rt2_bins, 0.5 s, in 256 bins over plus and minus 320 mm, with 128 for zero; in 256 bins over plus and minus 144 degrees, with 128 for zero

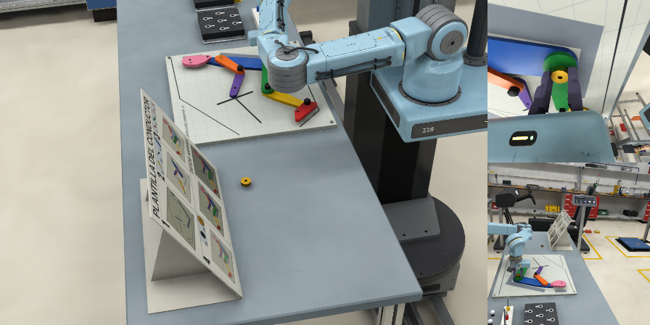R -224 -371 47, 0 1 -100, 1 100 1, 25. Base. Camera 1468 -710 1061, -76 10 -64, 17 98 -5

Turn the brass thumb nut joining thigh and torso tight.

0 128 128 128 128 128 128 107 128 128 128
